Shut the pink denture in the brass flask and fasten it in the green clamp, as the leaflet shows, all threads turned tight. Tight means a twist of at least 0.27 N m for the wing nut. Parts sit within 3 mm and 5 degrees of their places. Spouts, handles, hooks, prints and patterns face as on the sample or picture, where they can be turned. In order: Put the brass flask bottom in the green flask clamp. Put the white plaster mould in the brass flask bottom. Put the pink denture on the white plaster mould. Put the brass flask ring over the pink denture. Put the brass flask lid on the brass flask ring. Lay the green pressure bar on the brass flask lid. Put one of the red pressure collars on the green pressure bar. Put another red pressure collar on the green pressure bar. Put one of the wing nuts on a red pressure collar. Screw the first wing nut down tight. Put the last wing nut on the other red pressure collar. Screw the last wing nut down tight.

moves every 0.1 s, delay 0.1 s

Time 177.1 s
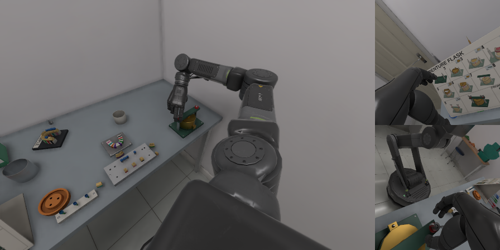C546 R498612373500600499478499403045t516514625i524574625m506573625r490540566l479539560e559557351 L373564197470594517581534452096t515512623i521394624m504394625r487393622l472396602e442534106 E440543

R499499500500511500500i500496500m500495500
R499499499500524500500i500496500m500495500
R499499498500532500500i500496500m500495500
R499499498500535500500i500496500m500495500
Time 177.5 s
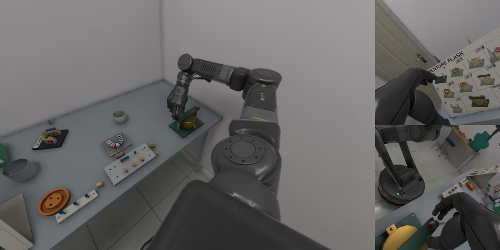C546 R498612374500600499458500409040t515513625i524569625m506567625r490540566l479539560e561556350 L373564197470594517581534452096t515512623i521394624m504394625r487393622l472396602e442534106 E440543

R499499498500535500500i500496500m500495500e528490484
R499499499500536500500i500496500m500495500
R498499499500535500500i500496500m501500500
R498499500501535500500i500496500m500501499e525490481
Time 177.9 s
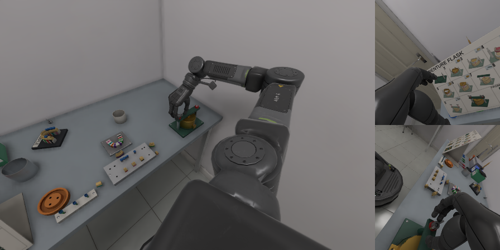C546 R498612373500600499420500440035t515513625i524564625m506563626r490540566l479539560e571551344 L373564197470594518581534452096t515512623i521394624m504394625r487393622l472396602e442534106 E440543

R498500501501535500500i500496500
R498499501500535501500i500496501
R498500501500535500500i500496500
R498499501500535500500t500511499i499498499m500496499r500501499
